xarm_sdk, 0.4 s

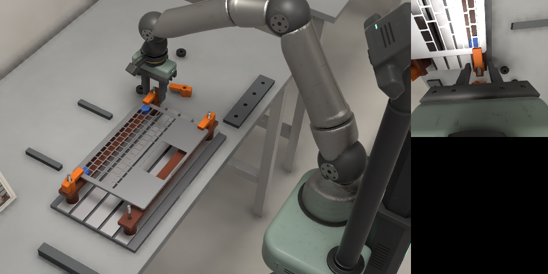R 576 10 77, 0 0 -100, 100 1 0, 40. Base. Camera -191 1128 1349, 32 -60 -73, -85 -52 5
arm.set_servo_cartesian([575.7, 10.4, 76.8, 179.9, 0.0, 90.7])
arm.set_gripper_position(309)
base.move(0.0, 0.0, 0.0)

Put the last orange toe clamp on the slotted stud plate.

arm.set_servo_cartesian([575.3, 10.6, 86.7, 179.9, 0.0, 90.7])
